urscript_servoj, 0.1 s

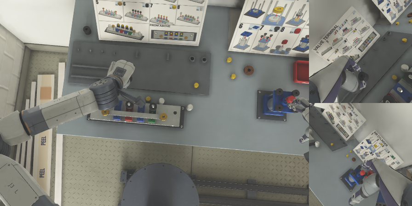R joints 87 95 -88 126 80 -53 17, 439 -373 233, 0 0 -100, 95 30 0, 96, tips 15 -12 123, 21 106 124, 4 106 125, -13 107 122, -28 104 102. L joints 85 54 -101 113 48 -54 60, 553 188 141, 1 0 -100, -97 26 -1, 13, tips 15 -27 124, 15 -65 125, 7 -45 63, -10 -42 56, -22 -42 51. Torso joints 733. Camera 325 86 1078, 16 0 -99, 9 -100 1
servoj([1.5223, 1.6617, -1.5424, 2.1990, 1.3889, -0.9273, 0.2893]) # right
rq_move(0) # right
set_thumb([0.015, -0.012, 0.123]) # right
set_index([0.021, 0.106, 0.124]) # right
set_middle([0.004, 0.106, 0.125]) # right
set_ring([-0.013, 0.107, 0.122]) # right
set_little([-0.028, 0.104, 0.102]) # right
servoj([1.4811, 0.9463, -1.7695, 1.9768, 0.8396, -0.9384, 1.0423]) # left
rq_move(221) # left
set_thumb([0.015, -0.027, 0.124]) # left
set_index([0.015, -0.065, 0.125]) # left
set_middle([0.007, -0.045, 0.063]) # left
set_ring([-0.010, -0.042, 0.056]) # left
set_little([-0.022, -0.042, 0.051]) # left
set_torso([0.733])

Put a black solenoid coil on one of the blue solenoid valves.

servoj([1.5200, 1.6611, -1.5452, 2.1983, 1.3851, -0.9239, 0.2901]) # right
servoj([1.4853, 0.9401, -1.7681, 2.1632, 0.7682, -1.0736, 1.1987]) # left
rq_move(255) # left
set_thumb([0.016, -0.038, 0.121]) # left
set_index([0.017, -0.053, 0.122]) # left
set_torso([0.734])
